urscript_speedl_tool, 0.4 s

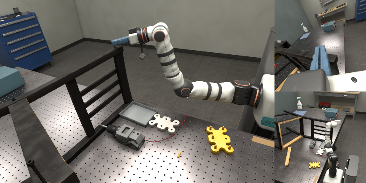R -127 272 800, -97 18 13, 15 9 99, 3. Camera 627, -5 56 82, 100 10 0

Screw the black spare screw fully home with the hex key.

speedl(in_tool([0.002, 0.003, -0.003, 0.80, 0.01, -0.04]), a=5)
rq_move(255)
